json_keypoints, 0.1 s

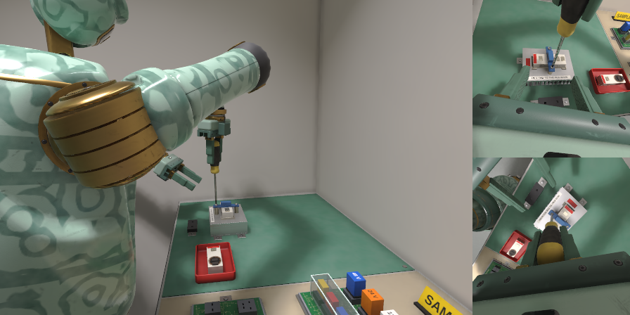R 483 110 219, -3 5 -100, 95 32 -1, 29. L 441 164 142, 55 -62 -56, -75 -67 0, 70. Base. Camera -21 -577 388, 64 74 -19, 75 -66 -3
{"right": {"points": [486.7, 103.2, 339.1, 459.9, 101.8, 219.6, 506.5, 117.4, 219.1]}, "left": {"points": [375.2, 238.4, 209.1, 407.6, 134.2, 142.0, 474.7, 194.1, 141.7]}, "base": [0.0, 0.0, 0.000]}

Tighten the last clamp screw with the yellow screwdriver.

{"right": {"points": [483.5, 102.3, 337.7, 474.2, 111.1, 217.9, 494.2, 107.2, 217.8]}, "left": {"points": [375.5, 238.4, 209.1, 408.0, 134.2, 142.0, 475.0, 194.1, 141.7]}, "base": [-0.1, -0.1, 0.000]}
